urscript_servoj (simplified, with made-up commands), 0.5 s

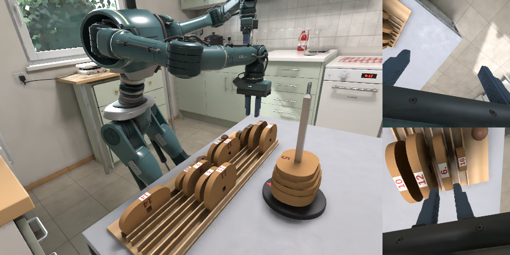R joints 79 22 -89 82 81 -85 -6, 505 -74 136, 0 0 -100, -92 39 0, 24. L joints 104 40 -86 97 102 -101 58, 463 176 343, 0 0 -100, 0 100 0, 110. Torso joints 411. Base. Camera 517 -852 433, -29 86 -41, 96 28 -8
right: servoj([1.3839, 0.3765, -1.5584, 1.4253, 1.4079, -1.4910, -0.1128])
right: rq_move(200)
left: servoj([1.8137, 0.7043, -1.5020, 1.6908, 1.7851, -1.7708, 1.0145])
left: rq_move(0)
set_torso([0.411])
set_base([0.000, 0.000, 0.0000])

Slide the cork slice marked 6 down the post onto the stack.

right: servoj([1.3363, 0.3563, -1.6074, 1.3813, 1.3748, -1.4147, -0.1224])
left: servoj([1.8146, 0.7038, -1.5016, 1.6900, 1.7859, -1.7718, 1.0146])
